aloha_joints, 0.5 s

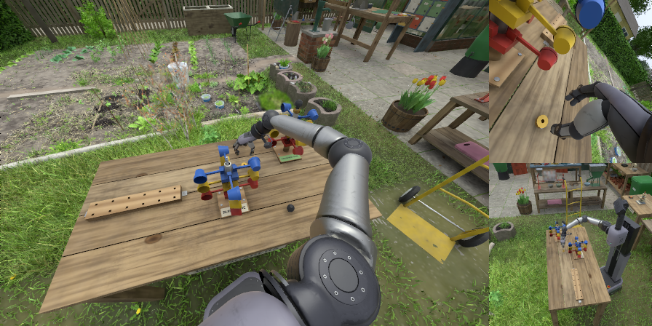R joints 92 68 75 75 -54 -53 -57, 543 -321 110, 0 1 -100, 65 76 1, 48, tips 13 9 105, 20 70 105, 5 70 105, -8 34 55. Torso joints 756. Base. Head -33 50. Camera 116 -45 645, 54 -35 -77, -54 -84 0
[1.608, 1.180, 1.310, 1.302, -0.947, -0.932, -0.988, 0.59, 0.013, 0.009, 0.105, 0.020, 0.070, 0.105, 0.005, 0.070, 0.105, -0.008, 0.034, 0.055, 0.756, 0.000, 0.000, 0.000, -0.576, 0.871]

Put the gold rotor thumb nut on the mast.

[1.440, 1.087, 1.296, 1.154, -0.811, -0.830, -1.193, 0.60, 0.013, 0.009, 0.105, 0.020, 0.070, 0.105, 0.006, 0.069, 0.105, -0.008, 0.034, 0.055, 0.756, 0.000, 0.000, 0.000, -0.573, 0.871]
